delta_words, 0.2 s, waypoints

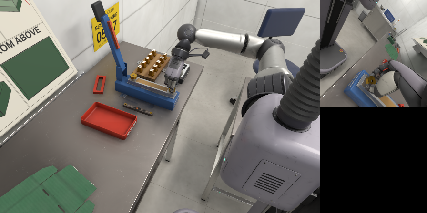R 106 567 690, 0 100 0, -43 0 -90, 8, tips 10 24 104, 15 54 105, 6 36 54, -8 34 49. Base. Camera 645, 7 69 72, 99 -10 0

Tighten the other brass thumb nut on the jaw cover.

R left 2 up 1 away 1 cw 25 close 8t507530486i504471485m500500499r500501498 B500500500
